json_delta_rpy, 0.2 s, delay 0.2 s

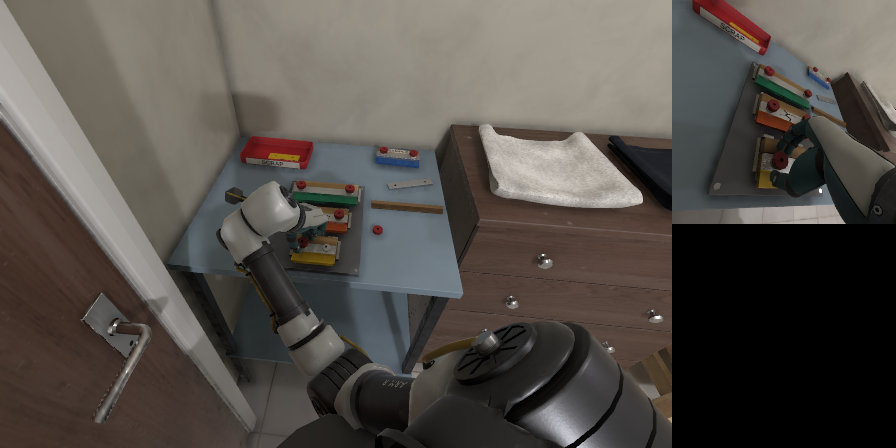R 486 -311 56, -1 0 -100, 41 -91 0, 31, tips 15 23 124, 24 70 125, 6 70 125, -10 41 57, -22 41 51. Base. Head -39 44. Camera 69 -55 611, 53 -45 -71, -63 -77 2

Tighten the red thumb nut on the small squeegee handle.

{"arm": {"position": {"x": 0.2, "y": 0.3, "z": -0.2}, "rotation": {"roll": -0.1, "pitch": 0.3, "yaw": 21.9}, "grip": 0.36, "ring": {"ring_x": 0.0, "ring_y": -0.5, "ring_z": 2.0}}}
